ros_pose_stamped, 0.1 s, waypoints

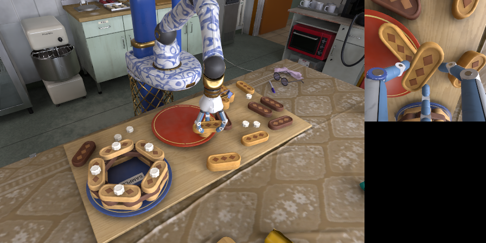R 569 -130 105, 0 0 -100, 86 -52 0, 62, tips 0 -43 147, 31 20 146, -31 20 146. Base. Camera 1100 -638 706, -64 45 -62, 58 81 -1
pose: {position: {x: 0.5687, y: -0.1298, z: 0.1054}, orientation: {x: 0.871, y: 0.492, z: 0.002, w: 0.001}}
gripper: {position: 0.0622}
thumb: {thumb_x: 0.0000, thumb_y: -0.0433, thumb_z: 0.1468}
index: {index_x: 0.0311, index_y: 0.0201, index_z: 0.1457}
middle: {middle_x: -0.0313, middle_y: 0.0196, middle_z: 0.1462}
base: {forward: 0.0000, left: 0.0000, turn_left: 0.000}

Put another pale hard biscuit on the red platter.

pose: {position: {x: 0.5392, y: -0.1727, z: 0.1072}, orientation: {x: 0.887, y: 0.461, z: -0.004, w: -0.001}}
gripper: {position: 0.0473}
thumb: {thumb_x: 0.0000, thumb_y: -0.0363, thumb_z: 0.1455}
index: {index_x: 0.0291, index_y: 0.0161, index_z: 0.1457}
middle: {middle_x: -0.0283, middle_y: 0.0166, middle_z: 0.1452}
base: {forward: -0.0002, left: 0.0000, turn_left: 0.000}
